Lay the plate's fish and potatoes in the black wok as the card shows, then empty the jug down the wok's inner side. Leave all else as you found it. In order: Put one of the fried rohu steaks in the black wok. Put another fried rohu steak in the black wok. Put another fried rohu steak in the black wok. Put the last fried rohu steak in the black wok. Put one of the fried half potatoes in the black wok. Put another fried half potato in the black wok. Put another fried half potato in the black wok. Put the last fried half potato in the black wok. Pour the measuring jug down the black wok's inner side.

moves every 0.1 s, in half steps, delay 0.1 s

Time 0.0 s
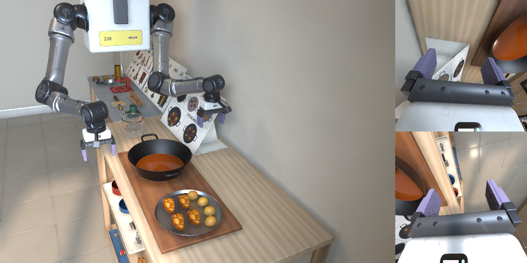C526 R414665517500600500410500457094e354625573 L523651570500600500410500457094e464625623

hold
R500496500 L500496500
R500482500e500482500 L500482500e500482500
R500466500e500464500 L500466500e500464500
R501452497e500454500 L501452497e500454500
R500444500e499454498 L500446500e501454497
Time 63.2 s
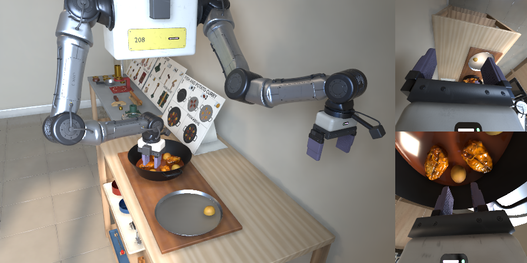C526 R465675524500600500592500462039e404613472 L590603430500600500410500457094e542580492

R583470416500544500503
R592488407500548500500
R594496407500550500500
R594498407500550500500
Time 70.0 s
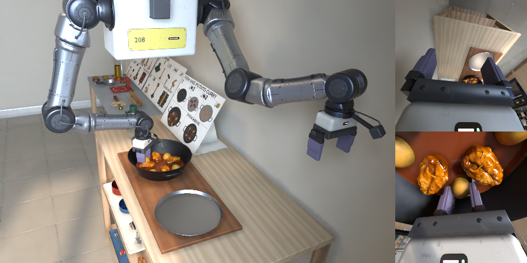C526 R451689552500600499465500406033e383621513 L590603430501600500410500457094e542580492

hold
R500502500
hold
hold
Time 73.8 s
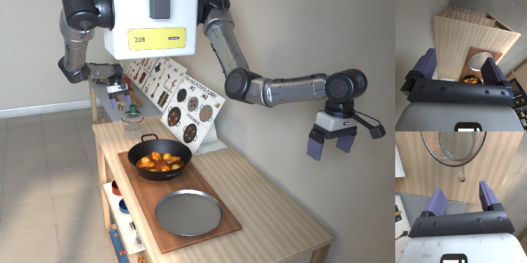C526 R411664642523594475427500432070e379596578 L590603430501600500410500457094e542580492

R516564482499500498500
R516568482500498500467
R516562482
R514554483500500500460
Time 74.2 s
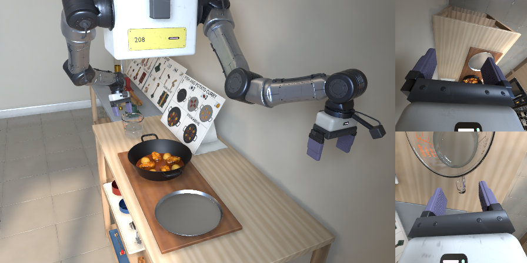C526 R414676639524594475427500432063e385599578 L590603430500600500410500457094e542580492

R508538490500500500460
R505522496500500500460
R502510499500500500464
hold
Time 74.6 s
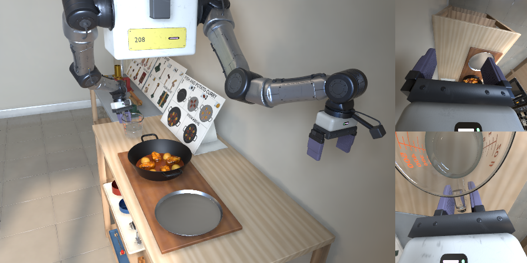C526 R416684636524594475427500432027e390601578 L590603430501600500410500457094e542580492

hold
hold
hold
hold
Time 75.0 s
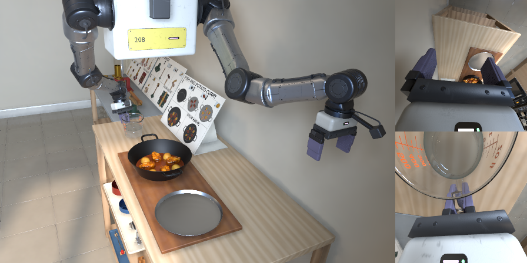C526 R416685636524594474426500432010e391601579 L590603430500600500410500457094e542580492

R501498502
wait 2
R503488501
R503476501
R500458500
R498436501497500497500e463500486
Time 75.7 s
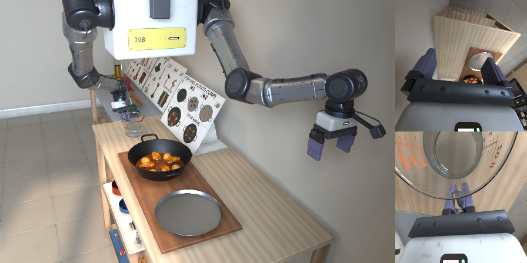C526 R417682636523594476427500432010e389601578 L590603429501600500410500457094e542580492

R499422498
R502420495
R505434491497502497500
R507452492
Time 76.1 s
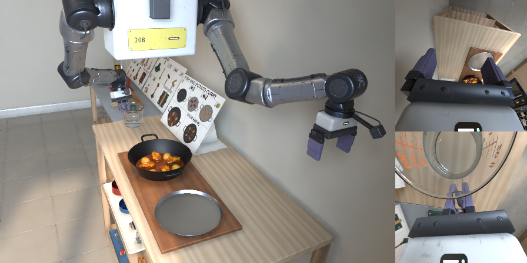C526 R417667635523594475426500432010e380601574 L590603429501600500410500457094e542580492

R506474495499502498500
R501490497
hold
R500498500497500497500
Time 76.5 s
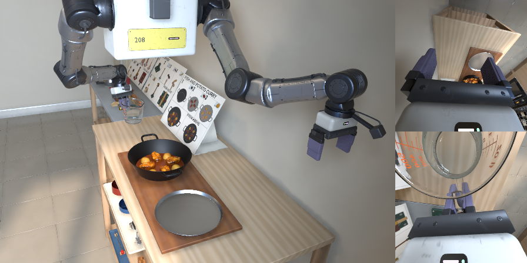C526 R418663634522594476425500433010e376600573 L590603429501600500410500457094e542580492

R501496502496500495500
hold
hold
R504486494
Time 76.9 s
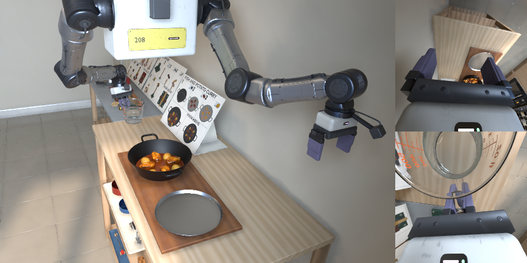C526 R418663634523594475425501433010e377600573 L590603430500600500410500457094e542580492

R511474482497502499500
R524466461498508501500
R537466441500512500500
R547474424503516501500e485520456
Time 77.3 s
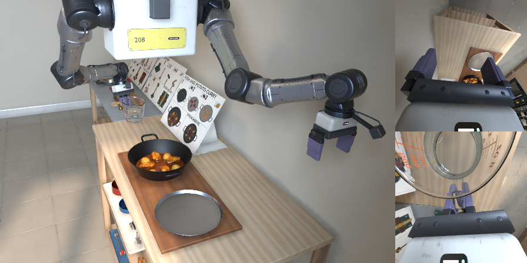C526 R421658629521594475423500436010e374600571 L590603430501600500410500457094e542580492

R553482414503516501500e493526455
R558488410501516502500
R559490412501516502500
R555492413503518501500
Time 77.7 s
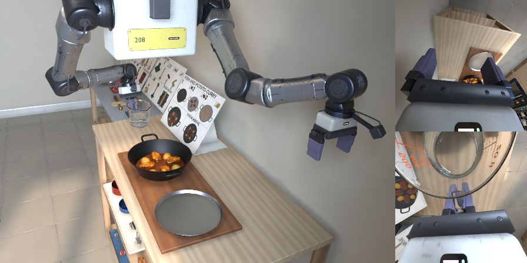C526 R432655611515596476416500445010e371605562 L590603430501600500410500457094e542580492

R557492413503516501500e509522467
R557492413502516499500e516524467
R557490413502516499500e518522472
R555490413503516501500e520520477
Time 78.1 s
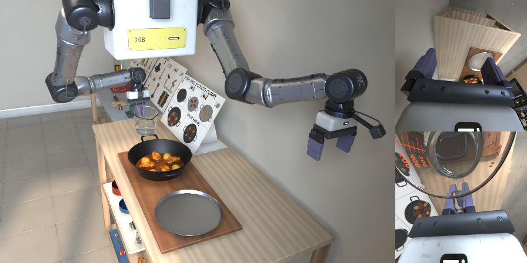C526 R444654593511597479410501456010e373609555 L590603429501600500410500457094e542580492

R555492413501516502500e525522478
R556492415501516502500e530522480
R556490415502516499500e533520481
R556490415502514499500e535520480
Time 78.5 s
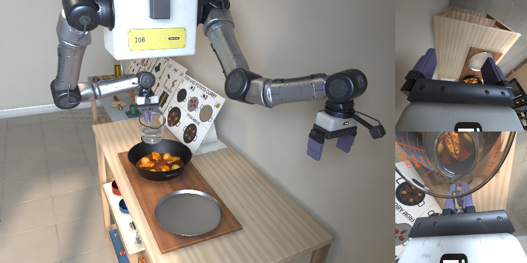C526 R456653575506598482406500467010e378614550 L590603430501600500410500457094e542580492

R552492417503514501500e537520481
R544496432512512503500e536518483
R532500450522510505500e529514487
R519502469527506507500e520508491
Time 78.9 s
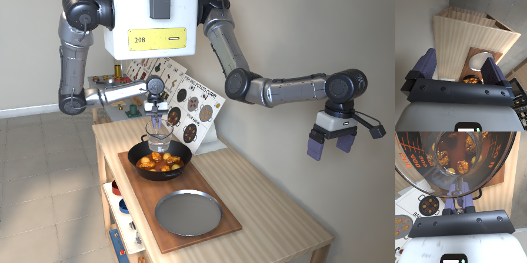C526 R466653559503600491403501476010e385618546 L590603430501600500410500457094e542580492

R510504484529502506500
R505504491529500506500
R503504492529500506500
R503504492527500507500
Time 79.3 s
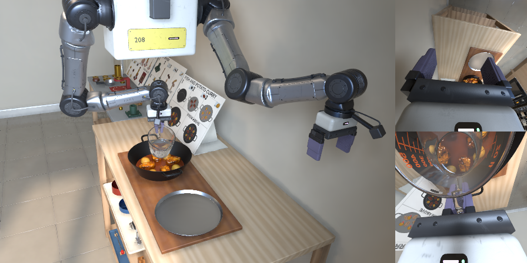C526 R468655556497599515402500478010e388619544 L590603430500600500410500457094e542580492

R500504491522500505500
R501502493515500504500
R502502495508500503500
R501500497503500501500
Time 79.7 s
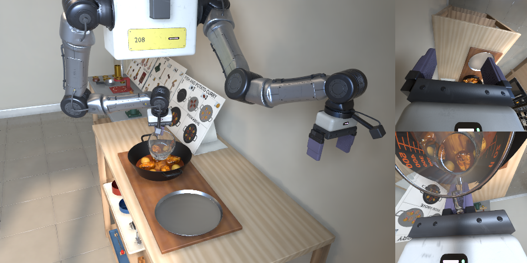C526 R468656555493595531402500478010e390620544 L590603430500600500410500457094e542580492

R499498498500500500500
R499496498
hold
hold
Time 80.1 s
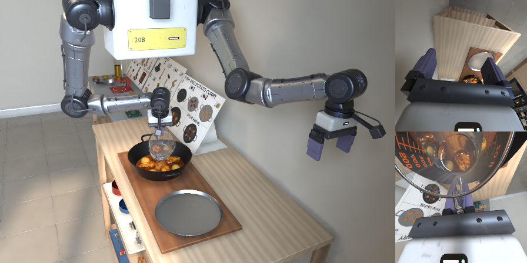C526 R468656555493594533402500478010e390620544 L590603430500600500410500457094e542580492

hold
hold
R499498498
R499498498500500500500
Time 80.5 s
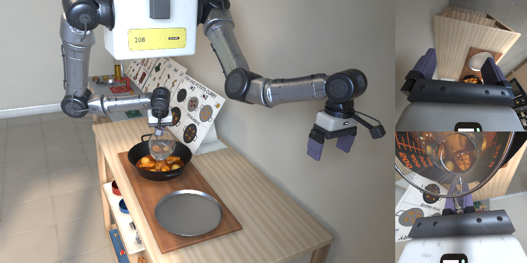C526 R468656555493594532402500478010e390620544 L590603430500600500410500457094e542580492

hold
hold
hold
hold
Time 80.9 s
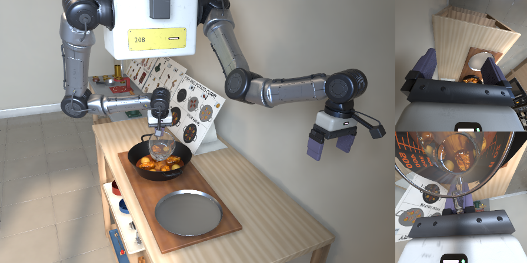C526 R468656555493594533402500478010e390620544 L590603430500600500410500457094e542580492

hold
hold
hold
hold
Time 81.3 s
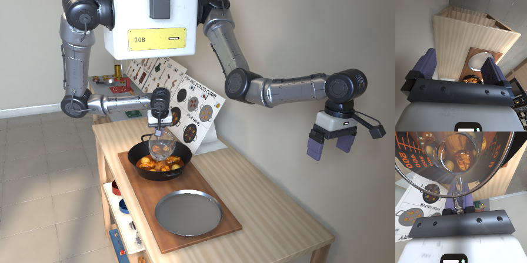C526 R468656555493594533402500478010e390620544 L590603430500600500410500457094e542580492

hold
R502492495503500501500
R503488492505500502500
R504488489507500501500
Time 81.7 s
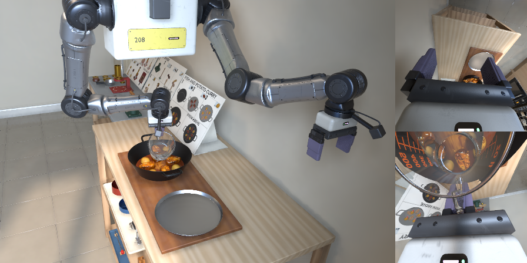C526 R468656554492593535402500478010e390620544 L590603430500600500410500457094e542580492

R503490492507500501500
R502492495507500501500
R500494496505500502500
R500496496504500500500
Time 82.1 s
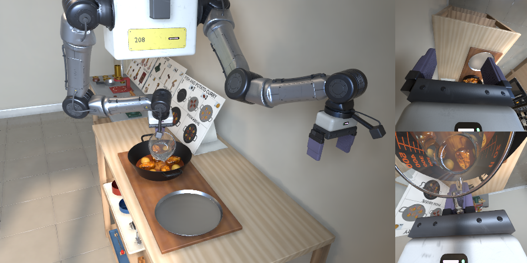C526 R468654553491591541402500478010e392620544 L590603430501600500410500457094e542580492

R500496496503500501500
R503494497503500501500
R502494495504500500500
R502496495504500500500
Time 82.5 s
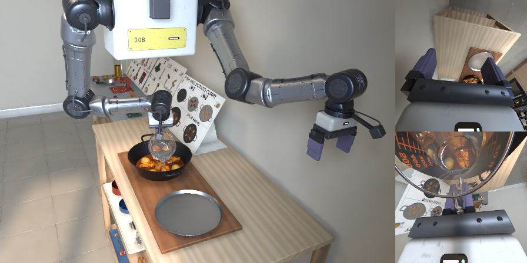C526 R469654552490589544402500478010e393620543 L590603430501600500410500457094e542580492

R500496496503500503500
R500496496503500503500
R502494495504500500500
R502496495504500500500
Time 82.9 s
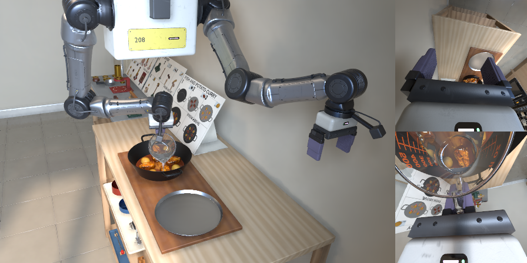C526 R469654551489587548402500478010e394621543 L590603430501600500410500457094e542580492

R502496495504500500500
R500496496504500500500
R500494496503500501500
R502496495503500503500
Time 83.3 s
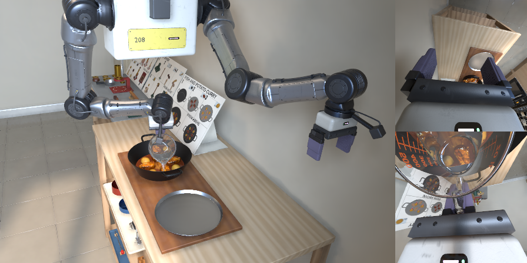C526 R469653551489585552402500478010e394621543 L590603430500600500410500457094e542580492

R502496495505500502500
R501496493504500500500e502502490
R501496493504500500500e501504488
R501496493504500500500e502504486
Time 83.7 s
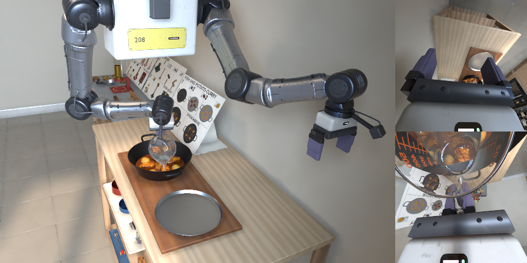C526 R469653550488582555402500478010e395621542 L590603430501600500410500457094e542580492

R502496495505500502500e503504483
R501496493e502504479
R501498493504500500500e501506478
R501496493504500500500e500506476
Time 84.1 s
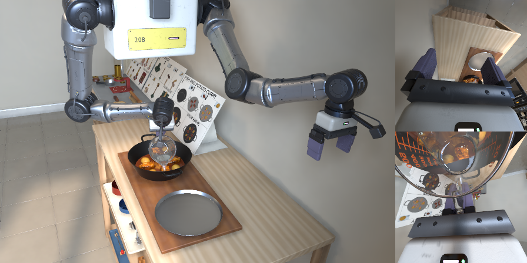C526 R469653548487580558402500478010e396622539 L590603430501600500410500457094e542580492

R501496493505500502500e501504478
R503496492505500502500e503504477
R503498492507500501500e503504477
R502496490507500501500e503504477
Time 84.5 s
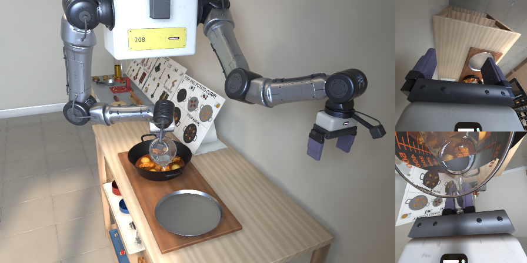C526 R470653547486577562402500478010e396623534 L590603430501600500410500457094e542580492

R503494488510500502500e504504474
R503492488510500502500e505504473
R503490488510500502500e506504475
R503490488510500502500e504504476
